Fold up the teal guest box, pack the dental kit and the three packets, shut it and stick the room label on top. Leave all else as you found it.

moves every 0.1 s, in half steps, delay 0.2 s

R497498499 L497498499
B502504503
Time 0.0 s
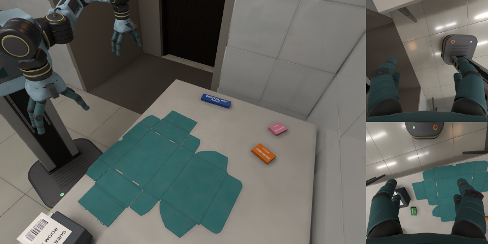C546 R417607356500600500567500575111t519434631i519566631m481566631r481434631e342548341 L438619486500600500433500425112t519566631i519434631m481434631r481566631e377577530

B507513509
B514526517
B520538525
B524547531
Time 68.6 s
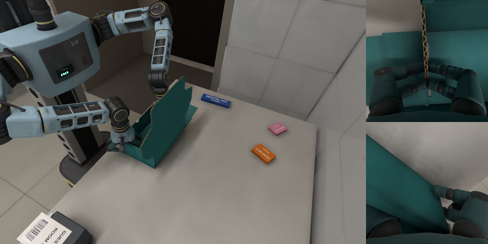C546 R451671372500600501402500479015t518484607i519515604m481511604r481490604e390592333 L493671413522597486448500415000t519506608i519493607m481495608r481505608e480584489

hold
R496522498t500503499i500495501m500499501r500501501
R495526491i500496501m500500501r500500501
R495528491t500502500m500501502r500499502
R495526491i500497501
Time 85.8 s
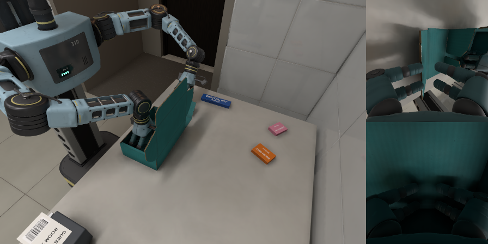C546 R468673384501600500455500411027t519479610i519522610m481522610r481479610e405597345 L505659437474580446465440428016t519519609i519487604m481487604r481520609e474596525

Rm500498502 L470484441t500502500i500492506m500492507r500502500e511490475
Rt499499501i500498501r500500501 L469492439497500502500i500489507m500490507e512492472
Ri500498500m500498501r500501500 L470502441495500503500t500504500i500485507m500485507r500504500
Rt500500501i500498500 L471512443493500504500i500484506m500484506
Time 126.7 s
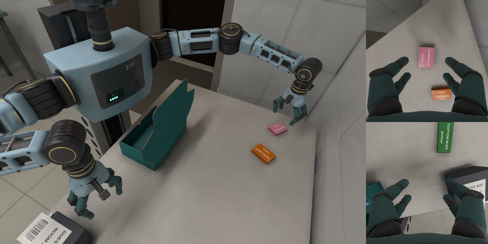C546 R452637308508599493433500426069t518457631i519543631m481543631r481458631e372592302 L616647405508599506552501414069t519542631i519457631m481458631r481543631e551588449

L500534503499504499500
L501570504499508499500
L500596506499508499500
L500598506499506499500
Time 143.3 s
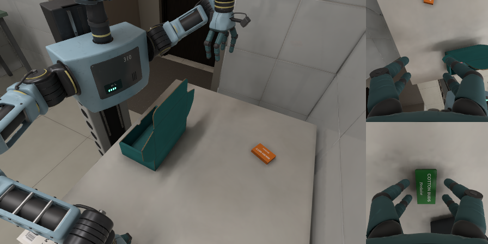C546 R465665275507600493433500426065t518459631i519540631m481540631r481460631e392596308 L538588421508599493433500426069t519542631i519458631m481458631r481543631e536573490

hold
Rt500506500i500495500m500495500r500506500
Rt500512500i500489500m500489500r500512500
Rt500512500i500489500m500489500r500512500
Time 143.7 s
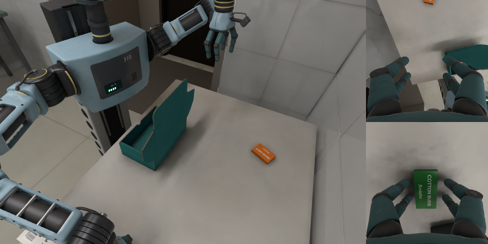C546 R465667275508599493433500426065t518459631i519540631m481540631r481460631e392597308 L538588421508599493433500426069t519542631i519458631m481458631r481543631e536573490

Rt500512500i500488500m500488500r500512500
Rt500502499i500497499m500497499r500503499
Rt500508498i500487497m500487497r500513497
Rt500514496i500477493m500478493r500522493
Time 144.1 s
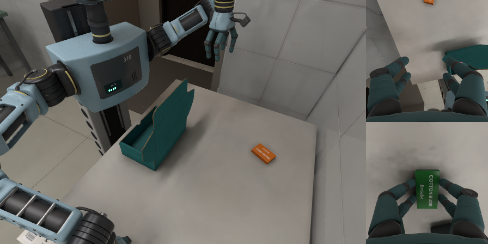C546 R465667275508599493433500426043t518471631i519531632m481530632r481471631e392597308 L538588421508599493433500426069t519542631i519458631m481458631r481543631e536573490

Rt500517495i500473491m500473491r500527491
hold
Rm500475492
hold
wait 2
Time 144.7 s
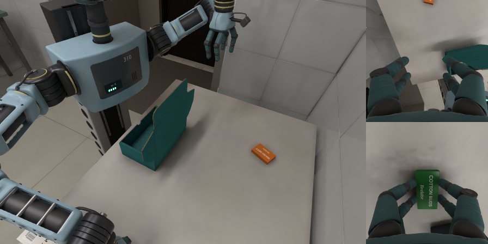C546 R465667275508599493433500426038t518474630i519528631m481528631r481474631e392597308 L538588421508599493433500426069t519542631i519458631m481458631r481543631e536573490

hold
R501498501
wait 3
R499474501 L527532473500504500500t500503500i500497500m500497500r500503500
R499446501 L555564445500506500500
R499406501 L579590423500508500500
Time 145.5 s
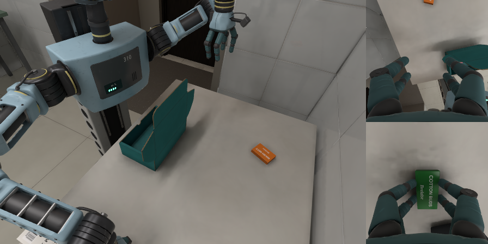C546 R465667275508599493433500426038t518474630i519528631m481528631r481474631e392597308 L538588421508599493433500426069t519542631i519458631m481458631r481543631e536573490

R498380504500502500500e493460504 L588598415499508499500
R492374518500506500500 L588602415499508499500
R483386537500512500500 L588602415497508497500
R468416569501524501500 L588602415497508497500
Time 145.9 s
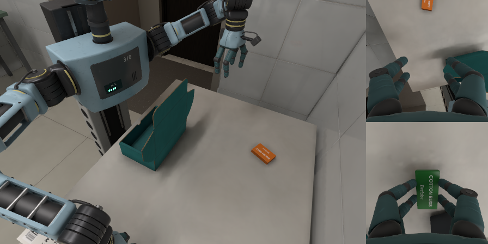C546 R465655275508599493433500426038t518474630i519528631m481528631r481474631e390593309 L548600411506600494430500428074t519545631i519455631m481455631r481545631e539575484

R456448597501534501500 L589602414497508497500e518518422
R448474621501542501500 L588602412497508497500
R441488635501546501500 L588602412497508497500
R438496640501548501500 L589602414496508496500
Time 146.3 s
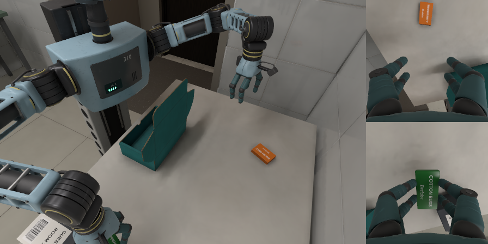C546 R462640284508599491425500434038t518474630i519528631m481528631r481474631e384589310 L563616396506600494427500431074t519545631i519455631m481455631r481545631e543578473

R438498643504550502500 L591602412496508496500
R442500644504550502500 L591604412496510496500
R449500646504552502500e480498510 L586598416
R468502646503552503500e506484497 L559570441497506494500
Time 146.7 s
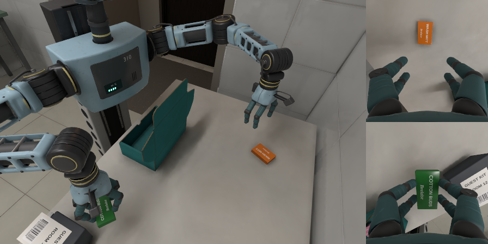C546 R452639306506599489411500455038t518474630i519528631m481528631r481474631e373591313 L577633382505600493424499435074t519545631i519455631m481455631r481545631e544583456

R489502645503552503500e543470485 L531538469
R514500647504550502500e585452477 L512514489
R535500646503550500500
R551500645503550500500 L501500501499500499500
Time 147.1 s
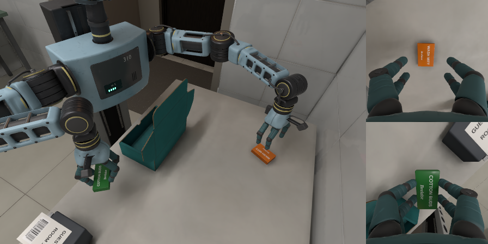C546 R447639329503599488402501483038t518474630i519528631m481528631r481474631e372590314 L588646371505600493422500438074t519545631i519455631m481455631r481545631e541591438

R558504642503552500500
R569508635503552500500e682440519
R582516626503554500500e682454537
R597524612503554500500e674468552
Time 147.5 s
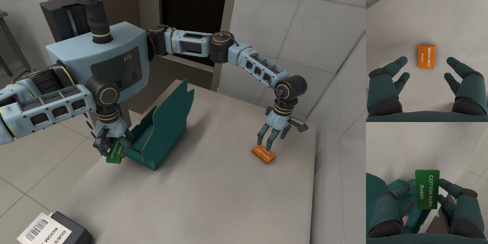C546 R454639352499599488401501511038t518474630i519528631m481528631r481474631e395580311 L589646370507599492422500438074t519545631i519455631m481455631r481545631e541591438

R603530598504550499500e654486560
R577524567503536497500
R543514539
hold
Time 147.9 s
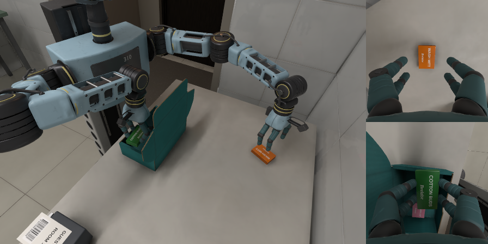C546 R468642370495599489408500540038t518474630i519528631m481528631r481474631e424573318 L589646370507599492422500438074t519545631i519455631m481455631r481545631e541591438

hold
R499500501501502499500
hold
hold
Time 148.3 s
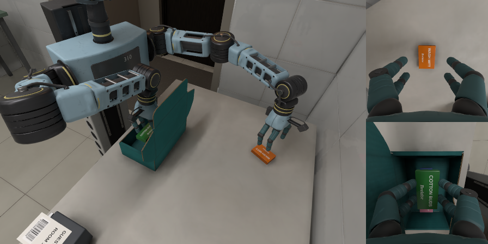C546 R474644375495599490412500547038t518474630i519528631m481528631r481474631e431573322 L589646370507599492422500438074t519545631i519455631m481455631r481545631e541591438

R499532501
R497564500
R497586500
R497586500
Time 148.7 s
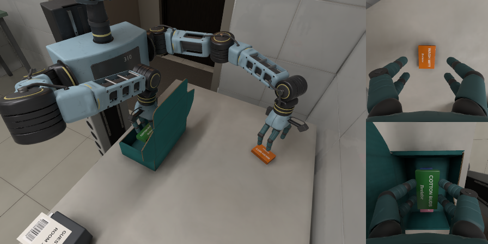C546 R474645375495599491412500548038t518474630i519528631m481528631r481474631e431573322 L589646371507599492422500438074t519545631i519455631m481455631r481545631e541591438

R499570501
R499552501t500511497i500481494m500481494r500519494
R496530501t500504500i500493499m500493499r500507499
Rt500499500i500501500m500501500r500499500
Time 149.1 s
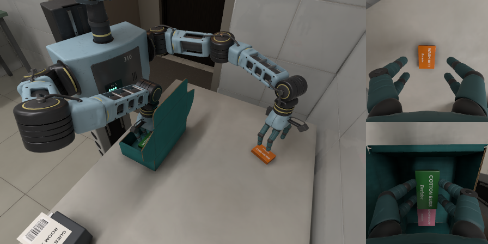C546 R474657375495599491412500548038t518474630i519528631m481528631r481474631e435579321 L589646370507599492422500438074t519545631i519455631m481455631r481545631e541591438

R497504500t500497500i500503500m500503500r500497500
Rt500495500i500505500m500505500r500495500
hold
Rm500502500
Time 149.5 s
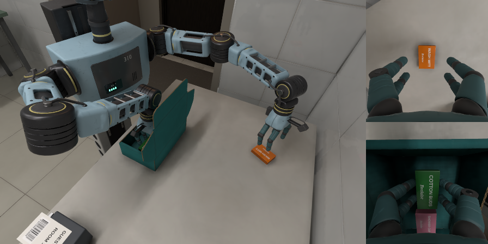C546 R474662375495599491412500548042t518472630i519530631m481530631r481471631e436581321 L589646371507599492422500438074t519545631i519455631m481455631r481545631e541591438

Rt500498500i500501500m500501500r500497500
Rm500501500
Rt500498500
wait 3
R499450501 L499536501
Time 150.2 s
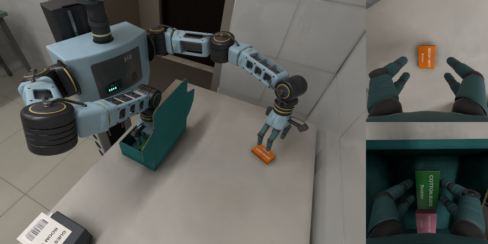C546 R474662375495599491412500548051t518467631i519534631m481533631r481466631e436581321 L589646370507599492422500438074t519545631i519455631m481455631r481545631e541591438

R496404498500498500500t500494500i500506500m500506500r500494500 L499574501500502500500
R482378489500488500500t500491500i500509500m500509500r500491500 L499600501
R462384476500474500500 L499600501
R430408453500452500500 L497582503
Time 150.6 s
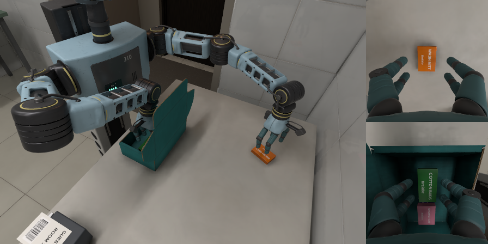C546 R474653375496599491412500547056t518464631i519536631m481536631r481464631e434578321 L589653370506599492421500438074t519545631i519455631m481455631r481545631e541593438

R409434429500432500500 L497558503t500493500i500506500m500506500r500494500
R401458406499420501500 L496532501t500487500i500512500m500512500r500487500
R408476389499416501500e321544463 Lt500487500i500512500m500512500
R421486374497414503500e317558480 Lt500488500i500512500m500512500r500488500
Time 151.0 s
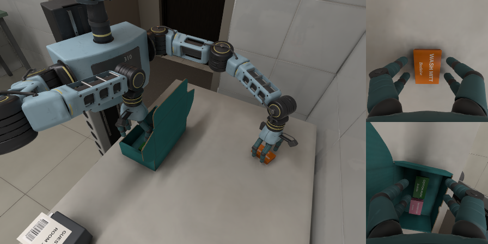C546 R464639367499600490402501521068t518457631i519542631m481542631r481458631e418574316 L590666371506599492421500439069t519542631i519457631m481457631r481543631e541600436

R430494366497414503500e319568500 Lt500495500i500505500m500505500r500495500
R433498364497416503500 Lt500499500i500502500m500502500r500499500
R437500362497416503500 Lt500493499i500512498m500512498r500489498
R464500368496414501500 Lt500486497i500523495m500522495r500479495
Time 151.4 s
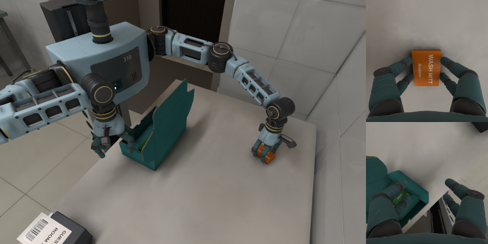C546 R451636346504599491404501474069t518457631i519542631m481542631r481458631e388582311 L589667370506599492421500439051t519533631i519465631m481465631r481533631e541601436

R493500379496416501500 Lt500481495i500529492m500528492r500472492
R510500416497438500500 L500500503
R509500454 Lt500483496
R504500483
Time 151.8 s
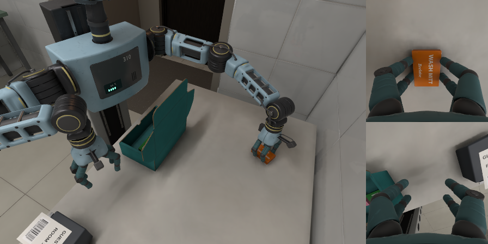C546 R446636325508599493426501433069t518457631i519542631m481542631r481458631e368592315 L589667370507599492421500438048t519531630i519467631m481467631r481531631e541601436

hold
hold
hold
L499474501
L499444501
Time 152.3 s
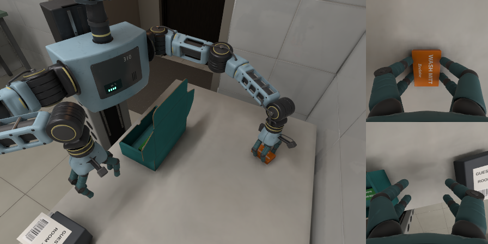C546 R447636321508599493433501426069t518457631i519542631m481542631r481458631e367593316 L589667370507599492421500439048t519531630i519467631m481467631r481531631e541601436

L497404503
L495378507
L488374519
L477386537
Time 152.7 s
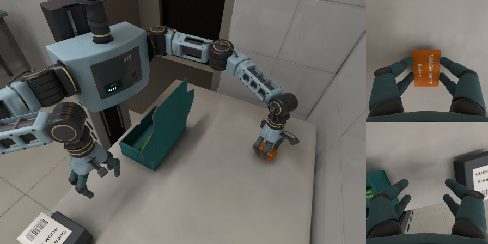C546 R447637321508599493433500426069t518457631i519542631m481542631r481458631e367593316 L590660370507599492421500438048t519531630i519467631m481467631r481531631e541598437

L460416566e520450593
L443444592e521460624
L428470614e514474647
L419484628
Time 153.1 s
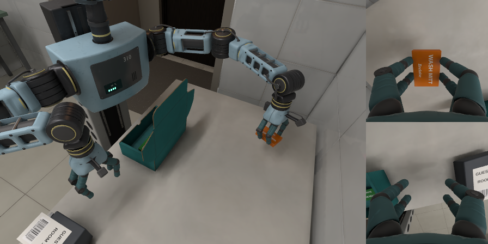C546 R447637321508599493433501426069t518457631i519542631m481542631r481458631e367593316 L587642375507599492421501439048t519531630i519467631m481467631r481531631e544588446

L416492633
L414494635
L414496635
L413496633
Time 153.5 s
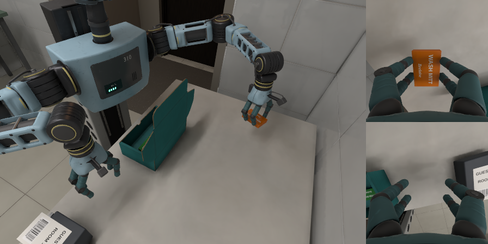C546 R447637321508599493433501426069t518457631i519542631m481542631r481458631e367593316 L575637394508599491421501439048t519531630i519467631m481467631r481531631e545585471

L414496632
L419496625
L440498592
hold
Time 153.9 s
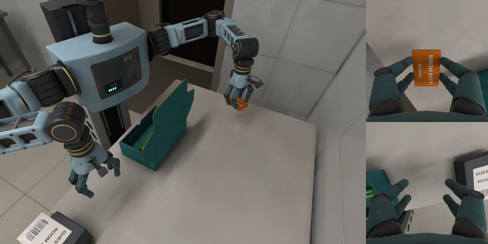C546 R447637321508599493433501426069t518457631i519542631m481542631r481458631e368593316 L563637413508599491421501439048t519531630i519467631m481467631r481531631e539590494

hold
hold
hold
hold
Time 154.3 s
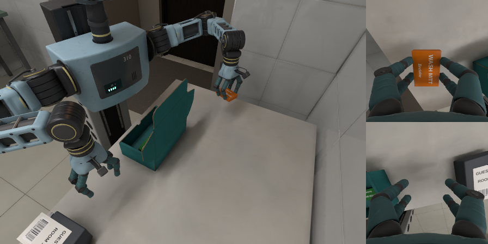C546 R447636322508599493433500426069t518457631i519542631m481542631r481458631e368593316 L554636426507599491421500439048t519531630i519467631m481467631r481531631e533595505

B497499502
B489496506
B477491513
B466486519
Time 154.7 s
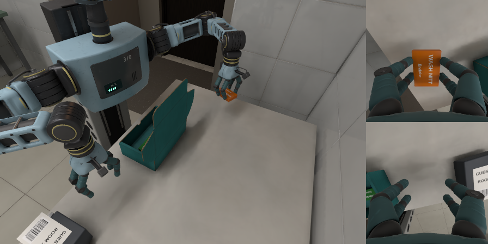C546 R447637321508599493433500426069t518457631i519542631m481542631r481458631e367593316 L554637427506599492421500439048t519531630i519467631m481467631r481531631e533595505

B456482525
B448479529
B443476532
B442475533
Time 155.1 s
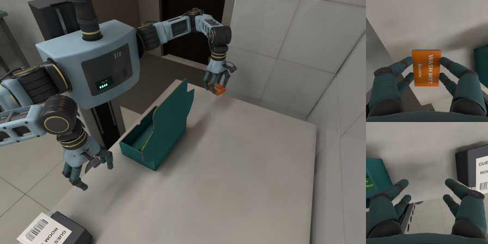C546 R439636328509599493437500422069t518457631i519542631m481542631r481458631e360593318 L540637439507599492425500434048t519531630i519467631m481467631r481531631e515595516

B442476533
B445478531
B451480528
B459483523
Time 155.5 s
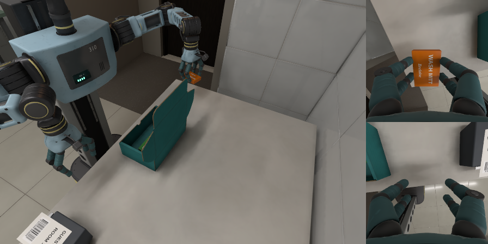C546 R426636337509599494444500417069t518457631i519542631m481542631r481458631e346593320 L516636456508599493431500428048t519531630i519467631m481467631r481531631e481595533

B468487518
B480492512
B492497505
hold
